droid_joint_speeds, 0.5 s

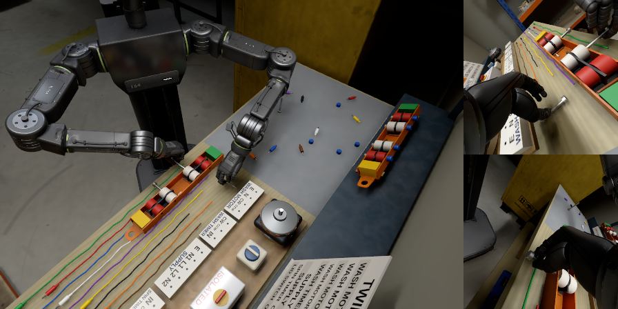R joints 90 35 -105 112 110 -45 -52, 385 -2 890, 7 4 -100, -43 90 0, 3, tips 11 29 105, 19 43 106, 5 45 106, -9 36 47, -18 35 43. L joints 81 52 -90 101 93 -49 -14, 523 143 907, -3 -1 -100, -51 86 1, 21, tips 12 -23 105, 20 -56 105, 5 -56 105, -8 -34 55, -18 -33 50. Torso joints 692. Base. Camera 1046 -38 1748, -57 22 -79, 35 94 1

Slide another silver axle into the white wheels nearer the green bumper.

[0.00, 0.00, 0.00, 0.00, 0.00, 0.00, 0.00, 1.00, 0.000, 0.000, 0.000, 0.000, 0.000, 0.000, 0.000, 0.000, 0.000, 0.000, 0.000, 0.000, 0.000, 0.000, 0.000, 0.00, -0.01, -0.01, 0.00, 0.00, 0.00, -0.01, 0.74, 0.000, 0.000, 0.000, 0.000, 0.000, 0.000, 0.000, 0.000, 0.000, 0.000, 0.000, 0.000, 0.000, 0.000, 0.000, 0.000, 0.000, 0.000, 0.000]
